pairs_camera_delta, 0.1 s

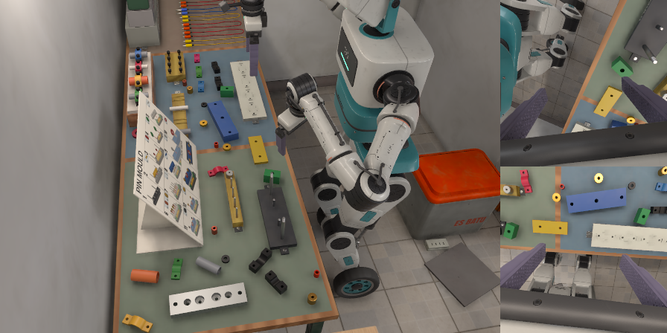R 5 -347 1451, 0 69 73, -9 -72 68, 128. L 148 -89 1356, 7 42 90, -77 60 -22, 128. Base. Camera 1110, 0 -69 -73

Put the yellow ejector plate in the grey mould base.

R: position x=+0 y=+0 z=+0 rotation rx=-0.1 ry=+0.0 rz=+0.0 | L: position x=+4 y=-12 z=+13 rotation rx=-3.8 ry=+4.3 rz=+8.6
